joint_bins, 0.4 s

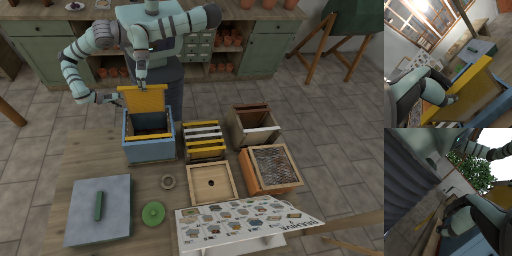R joints -28 48 13 126 138 -84 -57, 223 -262 167, 8 47 -88, 15 87 48, 30, tips 12 17 105, 18 60 105, 4 60 106. L joints 127 18 -81 98 108 -94 124, 379 -166 404, 0 -1 -100, -97 26 0, 15, tips 13 -25 105, 18 -52 106, 3 -53 105. Torso joints 248. Base. Camera 995 -264 985, -49 29 -82, 41 91 8

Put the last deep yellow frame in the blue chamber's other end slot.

128 128 128 128 128 128 128 97 128 128 128 128 128 128 128 128 128 108 114 109 134 96 139 147 2 128 128 128 128 128 128 128 128 128 128 128 128 128
